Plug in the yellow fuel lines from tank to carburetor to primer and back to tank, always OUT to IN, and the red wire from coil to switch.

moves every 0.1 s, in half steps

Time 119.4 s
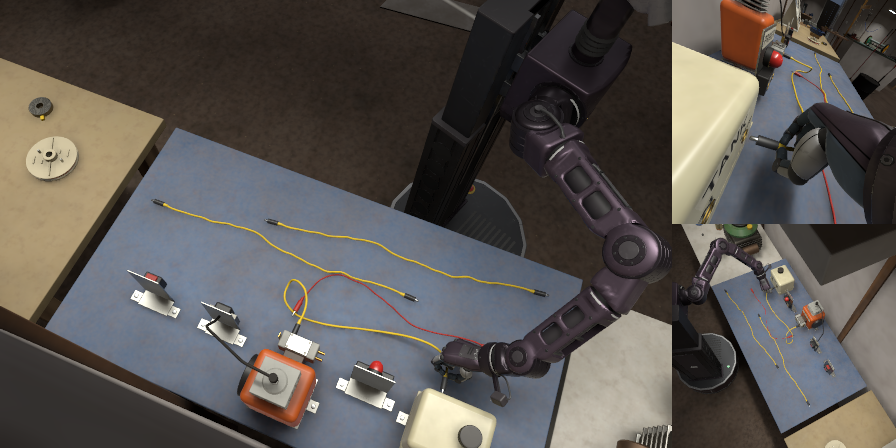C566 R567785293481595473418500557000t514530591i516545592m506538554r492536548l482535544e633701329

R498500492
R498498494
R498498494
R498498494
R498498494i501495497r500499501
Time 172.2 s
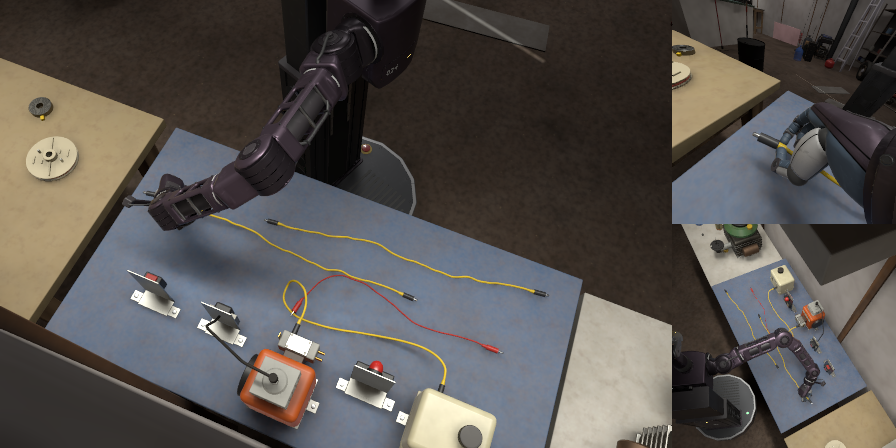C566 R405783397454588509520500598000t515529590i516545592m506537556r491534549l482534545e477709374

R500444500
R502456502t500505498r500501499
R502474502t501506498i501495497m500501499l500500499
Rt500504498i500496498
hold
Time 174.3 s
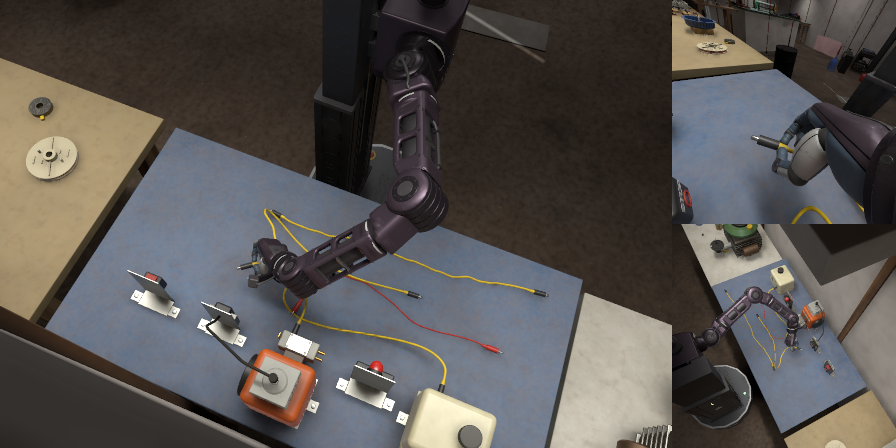C566 R465775351453588493484500599000t514529590i516545592m506538555r491535548l482534544e543705355

hold
hold
hold
hold
hold
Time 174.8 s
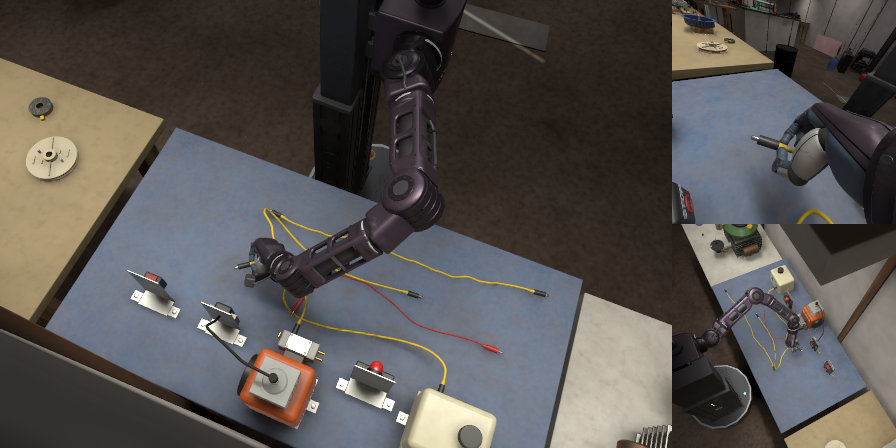C566 R464776351454588493484500599000t514529590i516545592m506538555r491535548l482534544e542704355

hold
R514496497500492500500
R528494492500482498500
R541492488500474498500
R547490483500470498500t501505499
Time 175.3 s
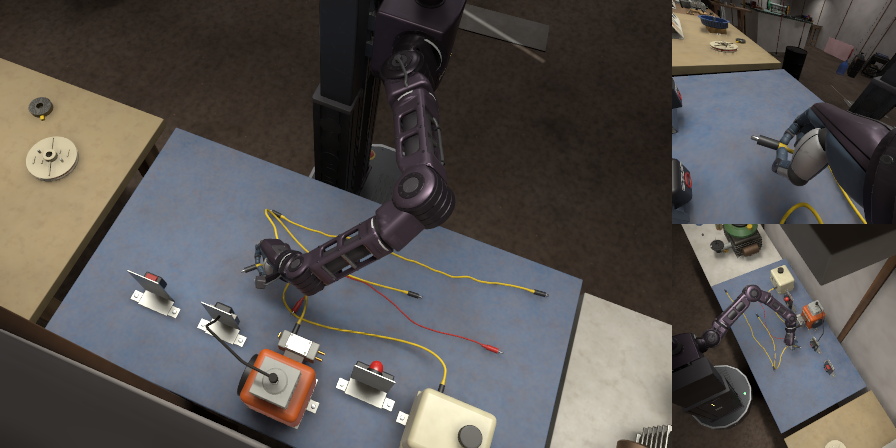C566 R469775349456589487473500596000t514529590i516545592m506538555r491535548l482534544e548701356

R553490481502466498500
R555490481502464498500t501505498i501495497
R555492481502464498500t501506497i501494496m500500499
R553494477502464498500t502507497i502493496r500501499l500501499
R550502471502464498500t502508497i502492496
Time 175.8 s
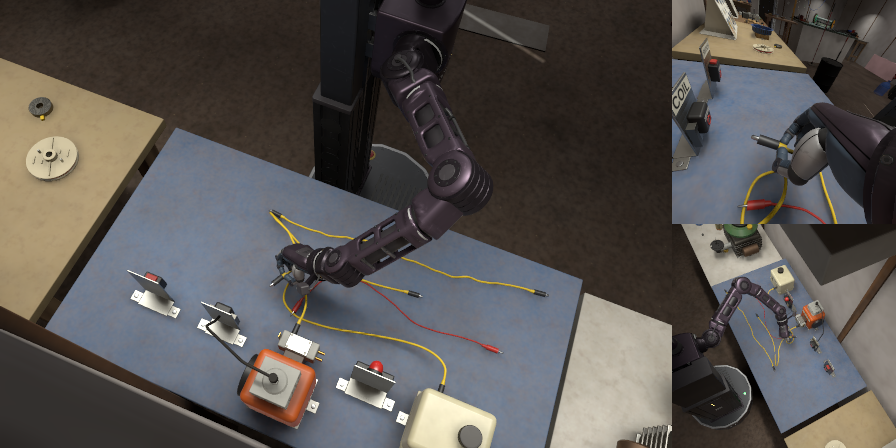C566 R483773343464590476443499582000t514530590i516545592m506538554r491536548l482534544e562695359

R548510467502462498500t502509496i502491495m500500499
R546516463502464496500r500500499
R544522459502464496500t502508496i499493496
R544524457500464498500t502507497i501494497
R542522459500466498500t502504498i500496498
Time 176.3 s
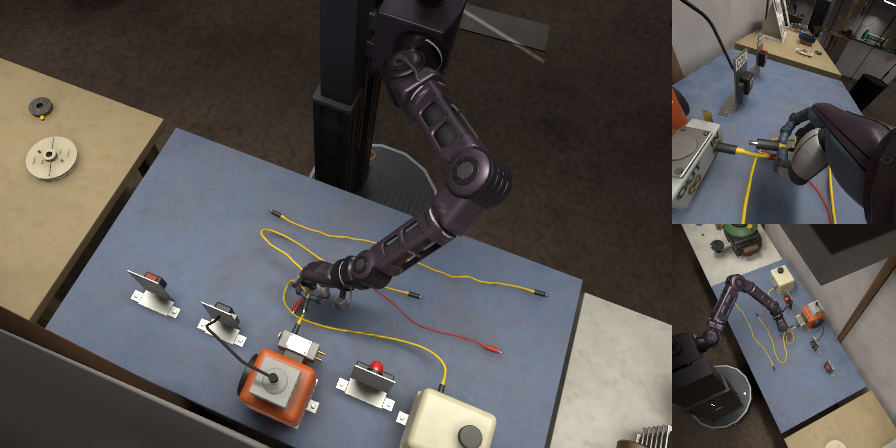C566 R494777333475591467421500561000t513530591i519544592m506538553r491536547l482535543e570696361

R536518468502470498500m500500501r500500501
R528516472502476500500l500499501
R523512479500482500500m500500502
R517508485500486498500
hold
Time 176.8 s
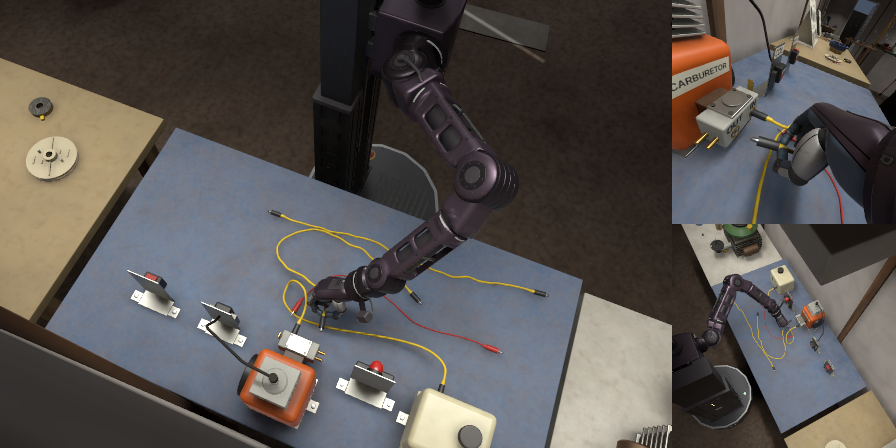C566 R503782324484592463408500540000t513529591i516545592m506538555r492536548l482534544e573698361

R502500500500498500500
R500498502
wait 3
R500498504
R498498504
hold
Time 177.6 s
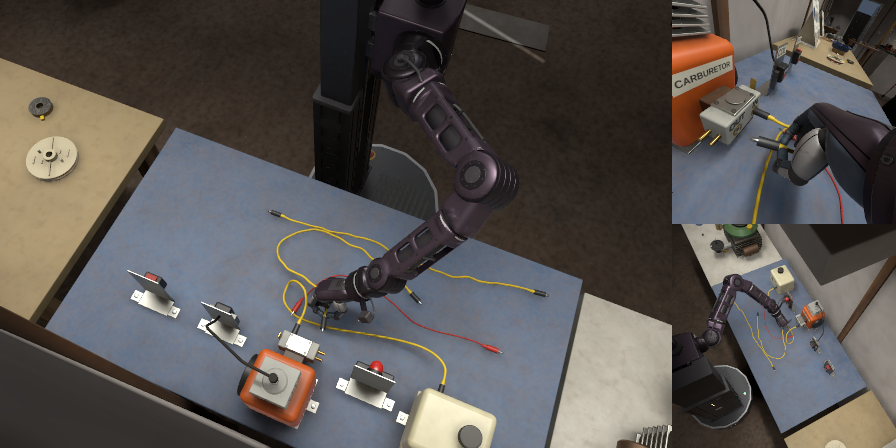C566 R503782324484592463408500539000t513529591i516545592m506538555r492536548l482534544e573698361

hold
hold
R498502500502506500500
R498504498506512498500
R496506496508518498500
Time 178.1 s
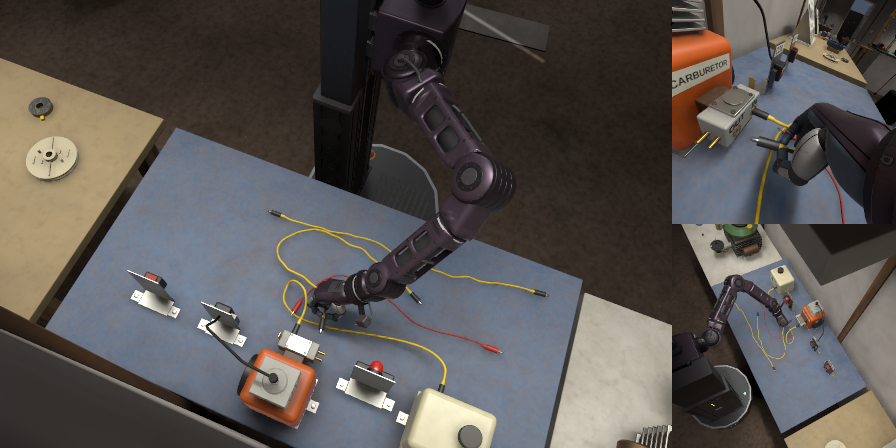C566 R503783324483593467410500544000t513529591i516545592m506538555r492536548l482534544e572698361

R494506494510522497500
R496506494508522496500
R496506494506518496500
R493504490504512498500
R493502488502506500500
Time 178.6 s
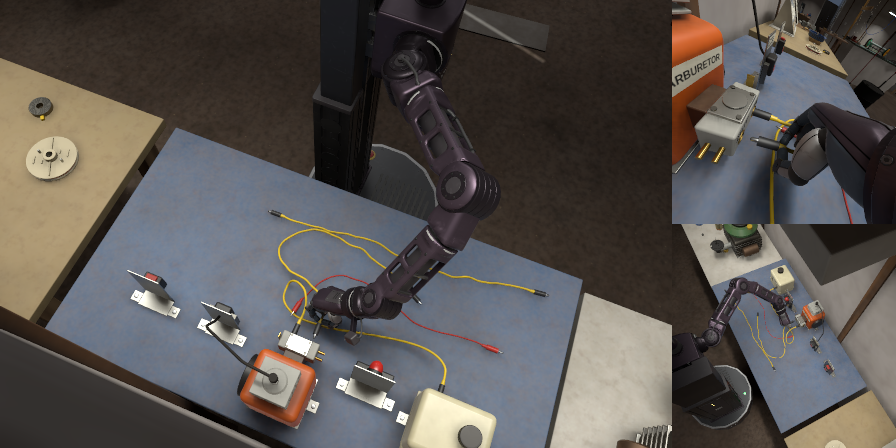C566 R501785321481595476419499558000t513529591i516545592m506538555r492536548l482534544e566702358

R495500490502502500500
R498500492
R498498494
R498498494
R498498494
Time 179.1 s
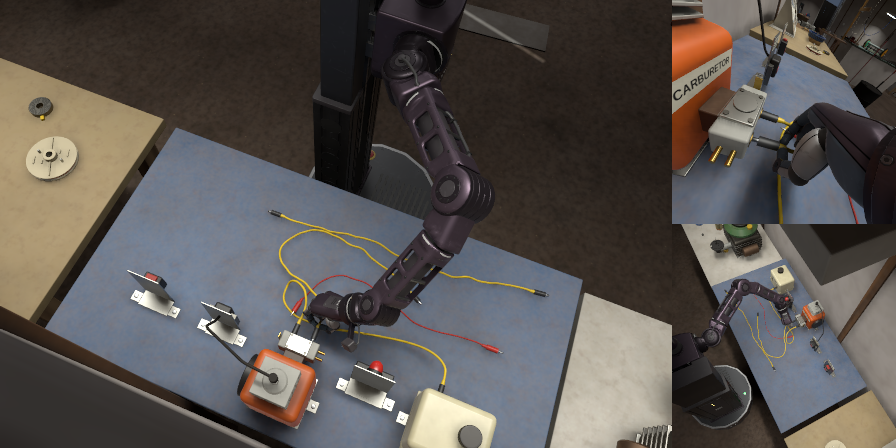C566 R500785319481595476419498558000t513529591i516545592m506538555r492536548l482534544e564703357

R498500496
R498500494t502506498i501495497r500499501
R498498492i501494497
R500498494t503507497i501493496m500500499r500500499
Rt504508497m500500498l500501499
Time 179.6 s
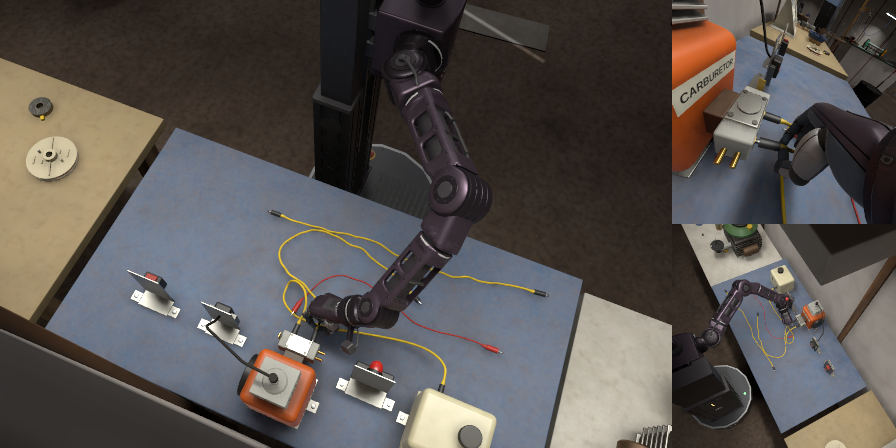C566 R500785318481595477419498558000t512530591i516545592m506538555r492535549l482534544e563704357

Rt504508496i502492495
Rt504509496i502491495r500501499
Rt504511495i502490494
R500500496t505514492i503487491
R500500492
R499498490i503486491
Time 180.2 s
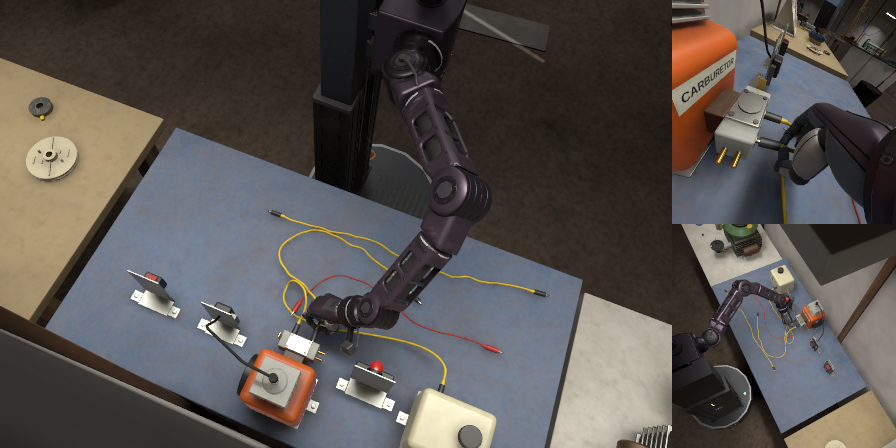C566 R500785318481595477419498558000t512531591i516545592m506538553r492536547l481535543e562704357

R499498486t505514492
R499498484
R499500484
R499500484
R499500482
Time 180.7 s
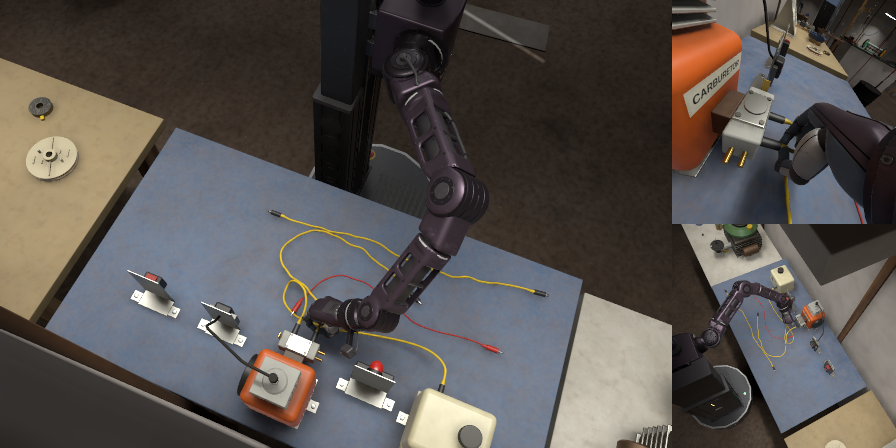C566 R500785316481595477419498559000t511531590i516545593m506538553r492536547l481535543e561706356

R499500484
hold
R499500486498498500500
hold
hold
R500500492t506512494i503486491
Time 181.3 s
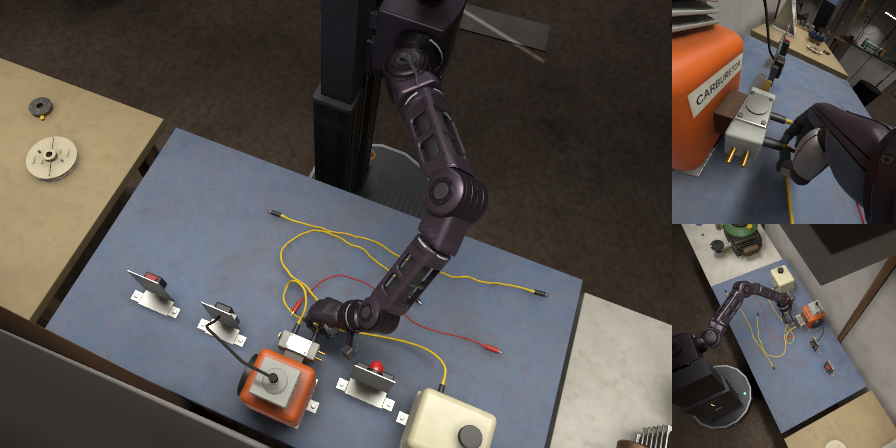C566 R500785316481595477419498559000t510532590i516545593m506538553r492536547l481535543e561706356

R502500496t506511494i503487491
R504500502
R506498506t505511495i503488492
R506498506
Rt504510495
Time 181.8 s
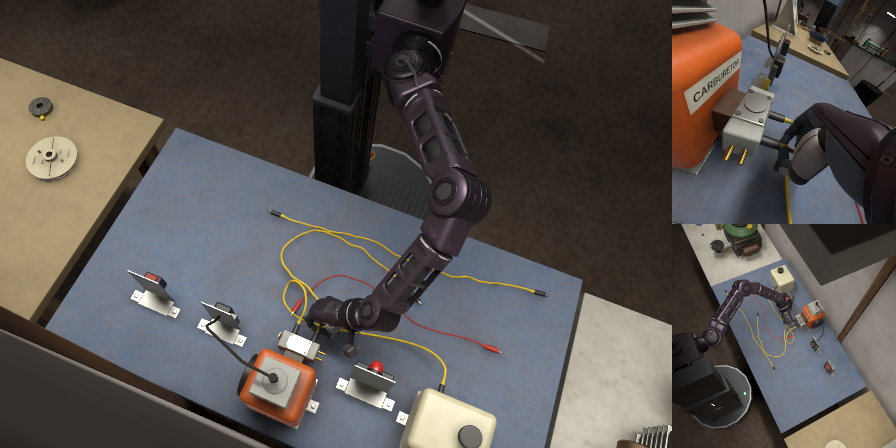C566 R500785316481595476419499558000t512531590i516545592m506538553r492536547l481535543e563705357

Rt503507496i501493495m500500502r500499501l500500501
Rt502499499i500502498m500499506r500499502l501498503
Rt502494500i499509499m500499505r500498507l501499504
Rt502493501i499510500m500499507l501498506
Rt502494501i499509501
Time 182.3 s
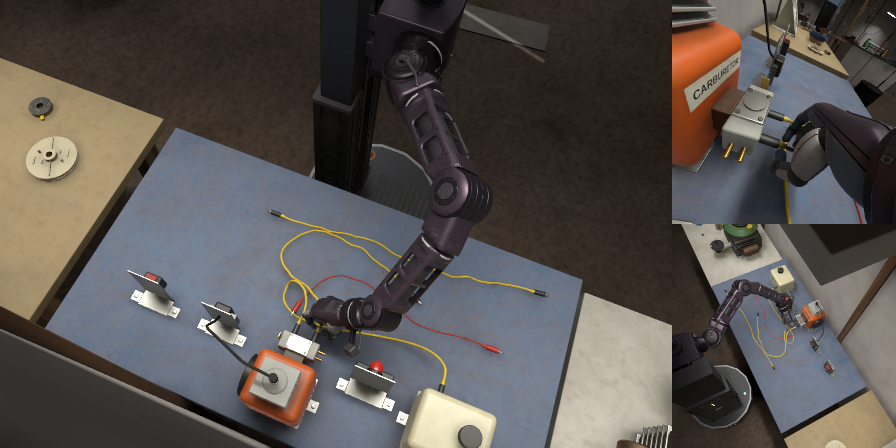C566 R501785316481595476419499558006t514526591i515553591m506536560r492534553l482533548e563704357

Rt500497500i499503500r500499502
Rr500500501
R500496504t499500500i500499500r500500501
R503476510
R507454518t500501500
R518440541500498500500
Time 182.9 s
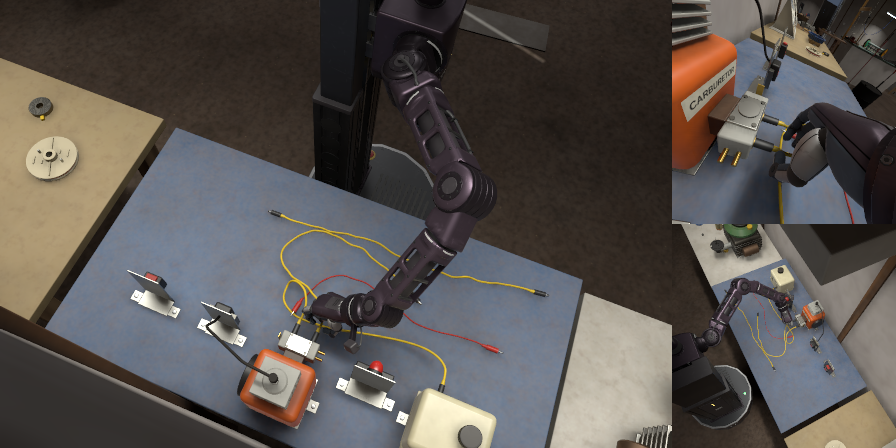C566 R501780318481595476419499558009t514524591i514555592m506536562r492534555l482533550e565700358

R532440560500492500500
R540458560500480500500
R543482546500470500500
R544496533500464502500
R544500527500462500500
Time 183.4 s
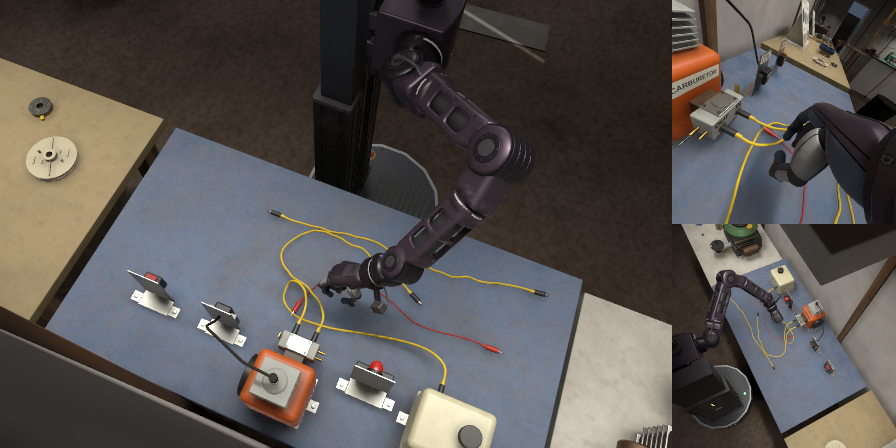C566 R512772331486595472408499540008t514525590i515555592m506536562r492534555l482533550e578686368

R544500525500462500500
R542500526498462500500
R542500528498462500500
R540502528500464500500
R542506526500464498500
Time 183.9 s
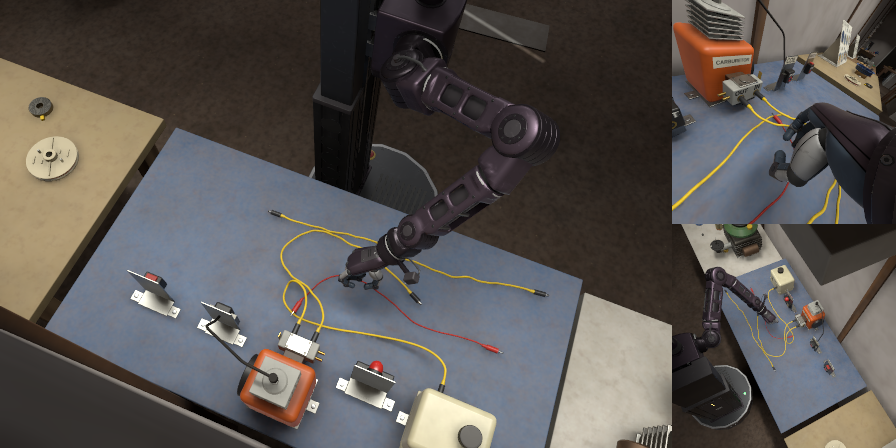C566 R522772336496595468400499509008t514525590i515555592m506536562r492534555l482533550e588683375

R542512526498462498500
R540516526498462500500
R542520526500462500500
R542522526500462498500
R540522526498462498500
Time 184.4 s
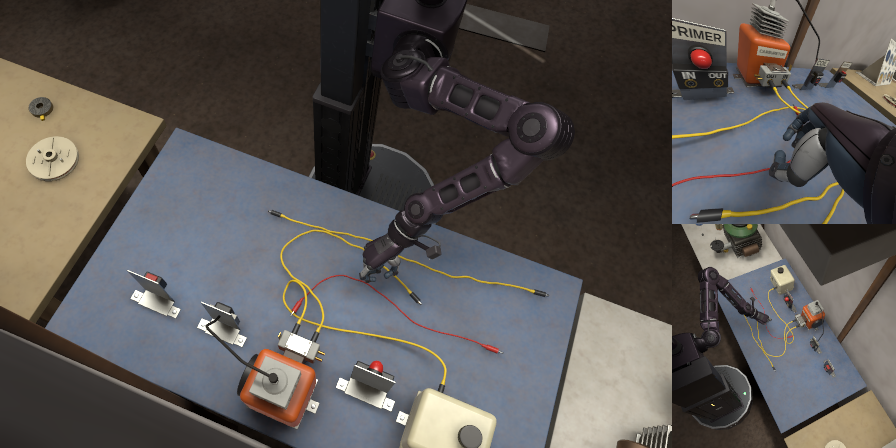C566 R535777344509594468405499470008t514525590i515555592m506536562r492534555l482533550e597689380

R540522526498464498500
R540522526500464498500
R535518522500468498500
R529514518500474500500e514524507
R521512513500480500500
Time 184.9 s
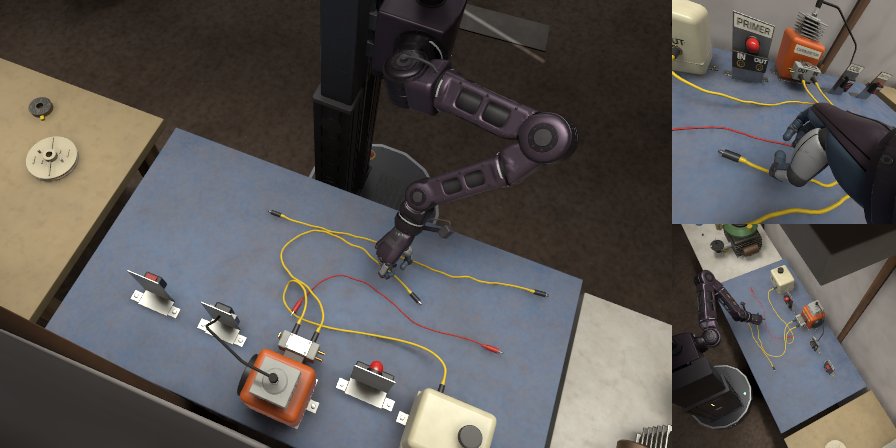C566 R545782349519594472418500443008t514525590i515555592m506536562r492534555l482533550e604698383

R515508509500486500500
R508504506500492498500
hold
R500500502500500500500
hold
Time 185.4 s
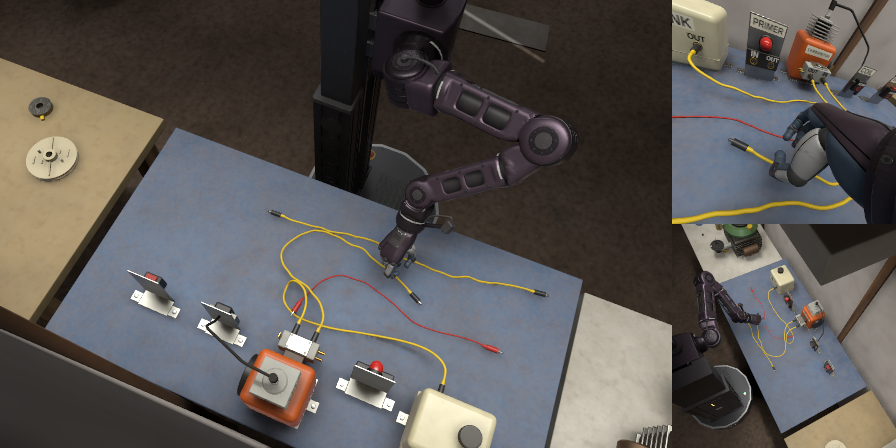C566 R547784350521594474422500437008t514525590i515555592m506536562r492534555l482533550e605700384

hold
R506510494496500496500
R513524481490498493500
R518538471487498489500
R522544469487498489500
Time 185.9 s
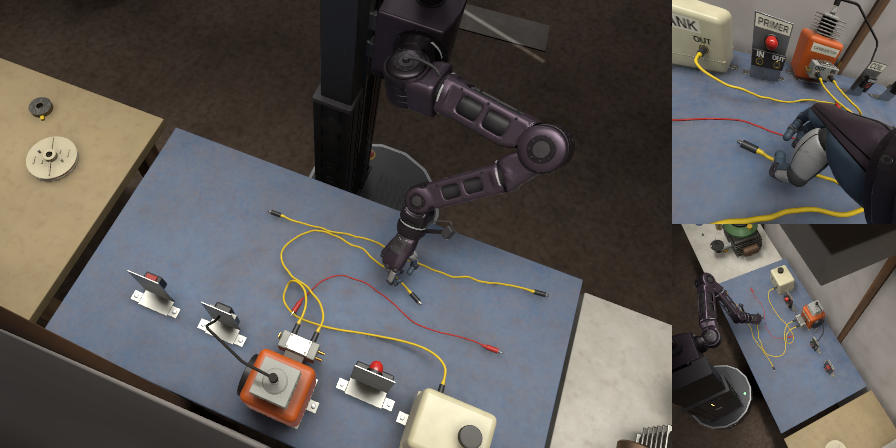C566 R550788346526591468423500437008t514525590i515555592m506536562r492534555l482533550e605707382

R517544477490500493500
R511540487494500494500e496542492
R506530494
R502522498
hold
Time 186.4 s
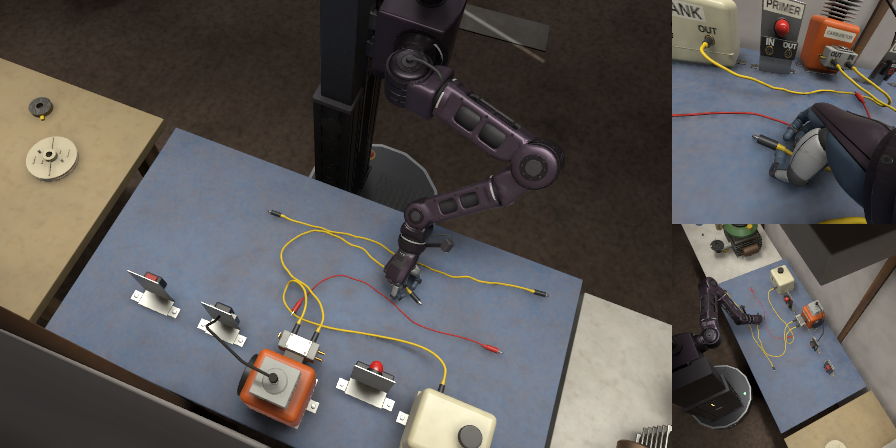C566 R553798342530588464423500436008t514525590i515555592m506536562r492534555l482533550e605717381

R500502502
R500500502498500500500t500504500i500495500
hold
Ri501495500
Ri501495500
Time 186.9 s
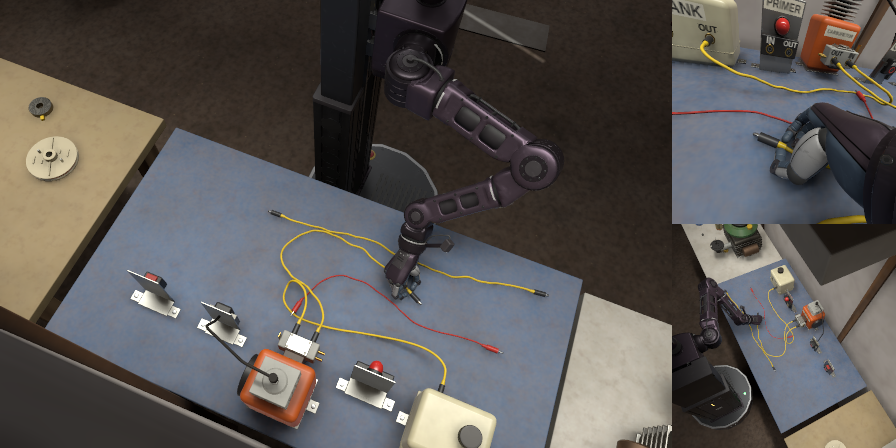C566 R553799342530588463423500436002t515528590i515550592m506536562r492534555l482533550e605717382

Ri501495500
Rt500501500i501495500
Rt500503500i501495500
Rt500501499i500499499
Rt500505498i500495497m500500499r500500499l500500499
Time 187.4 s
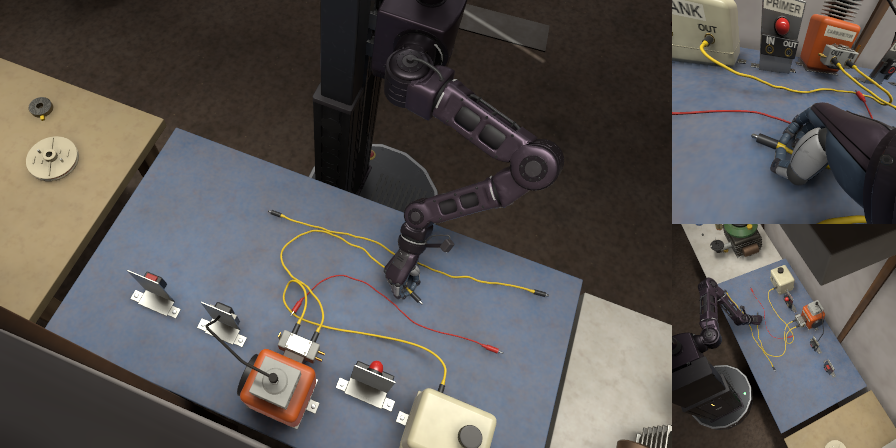C566 R553799342530588463423500436000t515529591i516545593m506536562r492534555l482533550e605717382

Rt501509496i501492495m500500497r500500497l500500498
Rt500506498i501493497l501500498
Rt500504499i501496498m500500497l501500498
Rm500500497r500500498l501500498
Rr500500498
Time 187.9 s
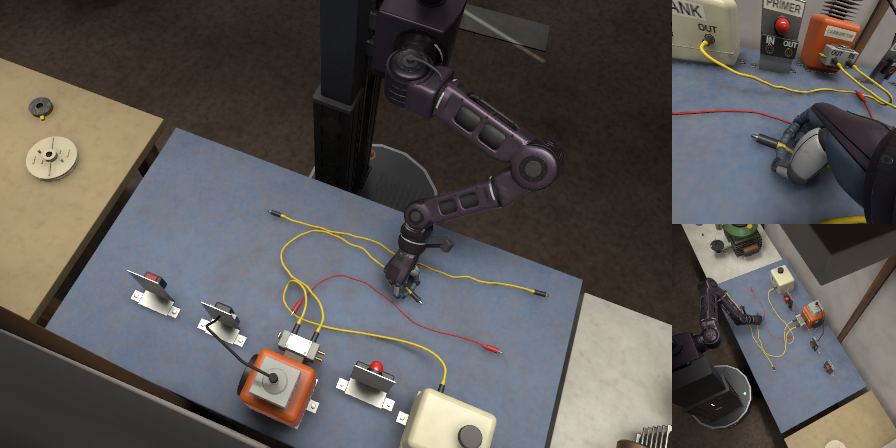C566 R553799342530588463423500436000t515530590i516545592m506536557r492534552l483533547e605717382

Rm500500498r500500498l500500498
R500496502
R500482502
R500462502
R500436502m500501499r500501499l500501499e494434500
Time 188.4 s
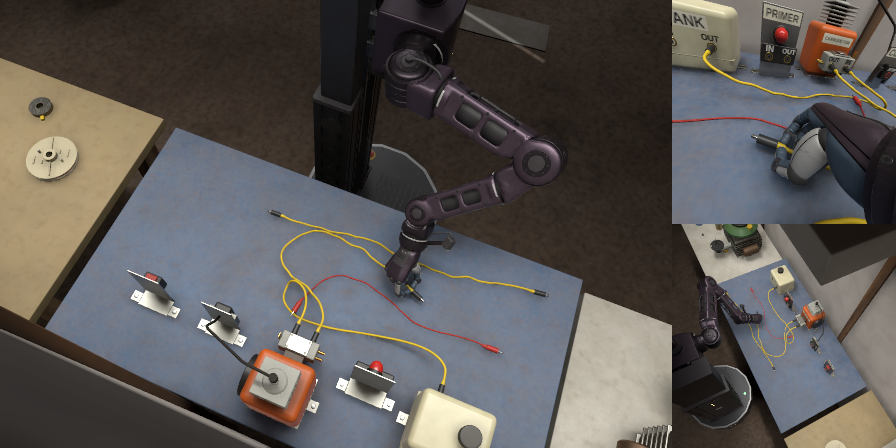C566 R553793342530588464423500436000t515529591i516545592m506536556r492534550l482533545e606714382

R498418500
R496414492504508498500
R495422484506518496500
R491450477508526494500
R490478469507530490500
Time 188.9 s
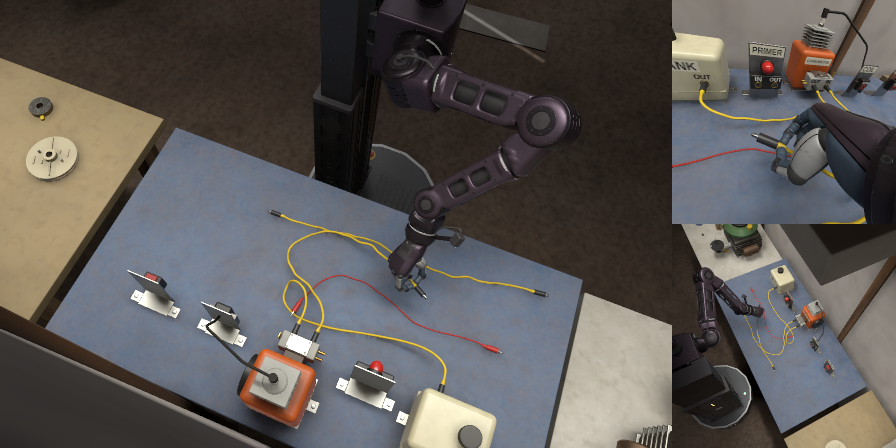C566 R551775338528589464415506448000t515529591i516545592m506537555r492535549l482534545e600688384

R490492465507534490500
R488494465507534490500
R488494467507534490500
R488496467505534488500i501495497
R490498467505534488500
